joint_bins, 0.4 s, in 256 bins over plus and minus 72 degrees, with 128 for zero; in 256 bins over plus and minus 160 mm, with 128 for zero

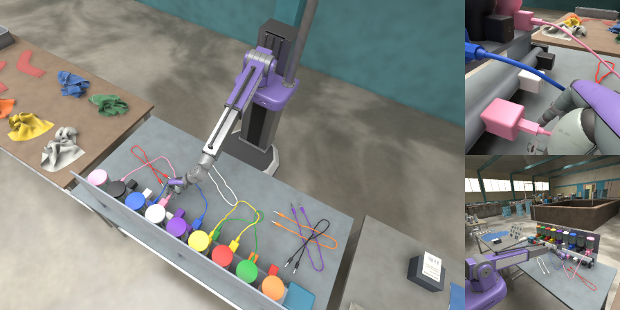R joints -7 75 251 -50 -57 127, 879 -22 54, 54 2 -84, 5 -100 1, 5, tips 15 31 121, 15 66 123, 6 35 81, -8 30 74, -18 32 68. Torso joints 704. Base. Camera 1230 506 1309, -50 -26 -83, -54 84 6

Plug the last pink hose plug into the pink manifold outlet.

130 132 99 132 130 119 29 128 130 128 128 129 129 128 128 132 128 129 131 128 128 128 128 128 128 128
